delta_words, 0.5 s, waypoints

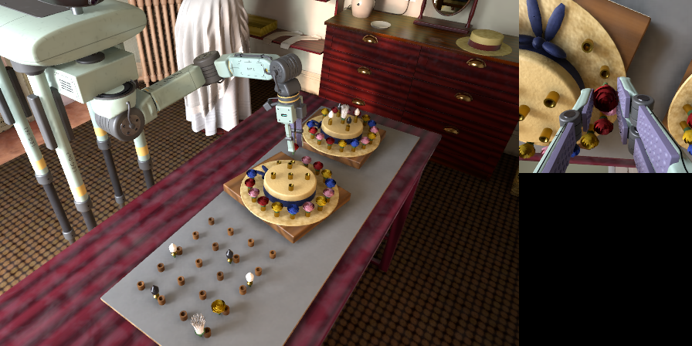R 114 697 1010, 15 99 -8, 47 0 88, 25. Base. Camera 1639, 1 63 78, 100 -1 0

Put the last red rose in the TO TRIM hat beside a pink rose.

R down 18 near 1 tipaway 0 close 4 B500500500
